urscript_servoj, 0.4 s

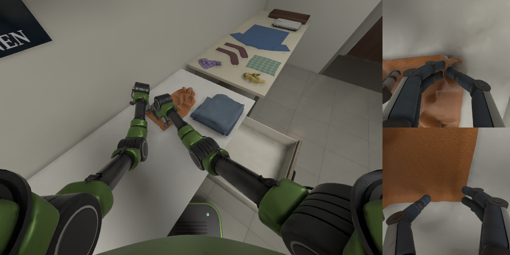R joints -35 46 51 11 -58 162, 654 197 839, 0 0 -100, -64 -77 0, 59, tips 0 -39 146, 12 37 146, -12 37 146. L joints 4 40 62 -21 -68 -146, 750 311 846, 0 0 -100, 80 60 0, 0, tips 0 8 141, 12 -9 144, -12 -10 145. Torso joints 557. Base. Head 0 55. Camera 108 2 1552, 57 0 -82, 0 -100 0
servoj([-0.6048, 0.7946, 0.8893, 0.1996, -1.0135, 2.8283]) # right
rq_move(135) # right
set_thumb([0.000, -0.039, 0.146]) # right
set_index([0.012, 0.037, 0.146]) # right
set_middle([-0.012, 0.037, 0.146]) # right
servoj([0.0782, 0.6955, 1.0907, -0.3746, -1.1915, -2.5484]) # left
rq_move(255) # left
set_thumb([0.000, 0.008, 0.141]) # left
set_index([0.012, -0.009, 0.144]) # left
set_middle([-0.012, -0.010, 0.145]) # left
set_torso([0.557])
set_base([0.000, 0.000, 0.0000])
set_head([0.0005, 0.9585])

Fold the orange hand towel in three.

servoj([-0.6062, 0.8018, 0.8385, 0.2044, -0.9685, 2.8190]) # right
rq_move(134) # right
set_index([0.012, 0.038, 0.146]) # right
set_middle([-0.012, 0.038, 0.146]) # right
servoj([0.0732, 0.6837, 1.0898, -0.3791, -1.1810, -2.5386]) # left
set_thumb([0.000, -0.013, 0.129]) # left
set_index([0.012, 0.009, 0.136]) # left
set_middle([-0.012, 0.009, 0.136]) # left
set_base([0.000, 0.000, -0.0001])
set_head([-0.0022, 0.9582])
